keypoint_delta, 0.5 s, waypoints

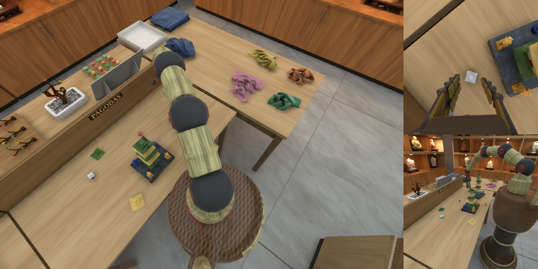R -194 974 849, 11 99 2, 30 -1 -96, 56. Base. Camera 1833, 0 87 49, 100 0 0

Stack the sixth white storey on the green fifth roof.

R497508504532498494485498487 B500500500
